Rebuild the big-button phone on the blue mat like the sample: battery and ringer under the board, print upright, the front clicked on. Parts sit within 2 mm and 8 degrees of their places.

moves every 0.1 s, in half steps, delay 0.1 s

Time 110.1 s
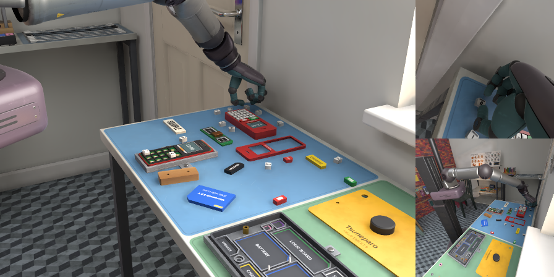C525 R528613542500600500596500528007t517531607i518562608m507543574r490540566l478539560e484521454

R500504500
R500500500
hold
Rt500505500i500495500
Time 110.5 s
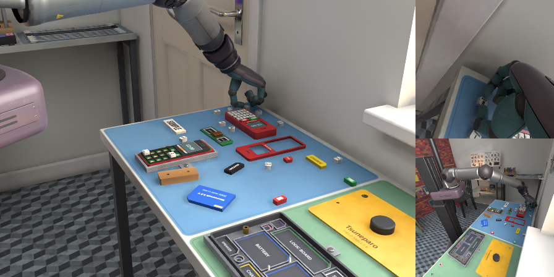C525 R528614542500600500596500528007t517531607i518562608m507543574r490540566l478539560e484522455

hold
Ri500495500
Ri500495500
Rt500499499i500498499
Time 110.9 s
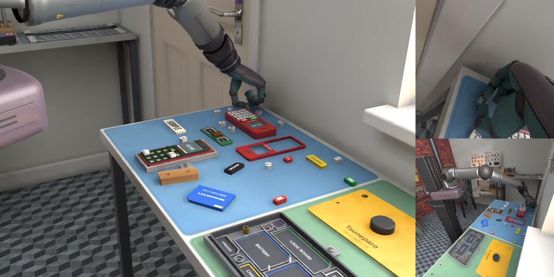C525 R528614542500600500596500528001t517535607i518558608m507543574r490540566l478539560e484522455

Rt501502497i501496497m500500498r500501498l501500498
Rt501503497m500500497r500500497
Rt501506497i501495498m500500497r500500497l501500497
Rm500500497r500500497
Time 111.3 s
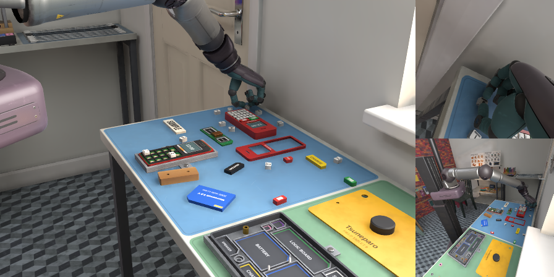C525 R528614542500600500596500528001t518534606i519557608m507543572r490540563l479539558e484522455

Rt500505498m500500497r500500497l501500497
Rm500500497r500500497
hold
Rm500500497r500501497l500500498
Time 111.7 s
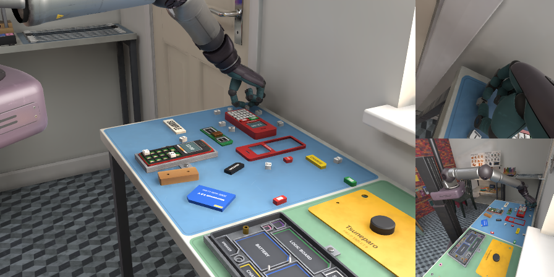C525 R528614542500600500596500528001t518534607i519557608m507543568r490540560l479539555e484522455

R499496498
R499490498m500500497l500501498
R499474498
R499454498m500501498r499501499l500501499
